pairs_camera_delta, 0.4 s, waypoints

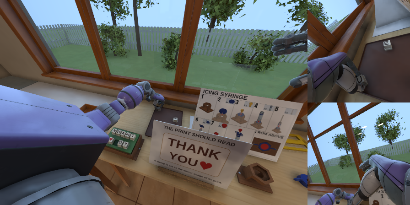R 268 -85 203, -74 12 66, 29 -83 47, 96, tips 15 -12 123, 21 106 124, 4 106 125, -13 107 122. L 38 38 769, 0 76 65, -92 25 -29, 10, tips 15 -29 125, 15 -64 126, 6 -43 74, -10 -40 65. Base. Camera 560, 0 -76 -65

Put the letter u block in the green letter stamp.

R: position x=+0 y=+0 z=+0 | L: position x=+0 y=-3 z=-3 grip=-10 thumb thumb_x=+3 thumb_y=-31 thumb_z=-12 index index_x=+6 index_y=+29 index_z=-13 middle middle_x=+0 middle_y=+0 middle_z=-5 ring ring_x=+0 ring_y=+0 ring_z=-5 | base forward=+0 left=+0 turn_left=+0.0
